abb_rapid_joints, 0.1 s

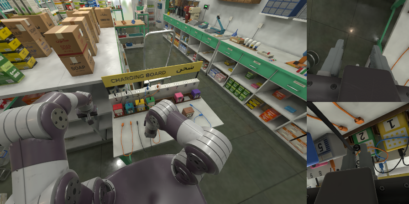R joints -26 1 81 89 -133 50 2, 458 -136 84, 80 -23 -55, 37 92 15, 11. L joints 2 2 43 84 -24 40 20, 479 265 212, 20 27 -94, 12 -96 -25, 50. Torso joints 699. Base. Camera 17 -21 773, 64 -19 -74, -29 -96 0
T_ROB_R: MoveAbsJ [-25.5,1.0,80.8,88.9,-133.3,49.9,2.5], vmax, fine, tool0;
T_ROB_R: g_MoveTo 10.5;
T_ROB_L: MoveAbsJ [2.2,2.0,43.2,84.3,-24.0,40.5,20.0], vmax, fine, tool0;
T_ROB_L: g_MoveTo 50.4;
Set_torso [698.9];
Set_base [0.0,0.0,0.0];

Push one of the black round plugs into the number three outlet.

T_ROB_R: MoveAbsJ [-22.2,1.2,73.2,90.7,-109.0,45.3,3.6], vmax, fine, tool0;
T_ROB_R: g_MoveTo 0.2;
T_ROB_L: MoveAbsJ [-4.9,6.6,44.7,83.0,-39.3,43.6,14.5], vmax, fine, tool0;
Set_base [0.1,0.1,0.0];
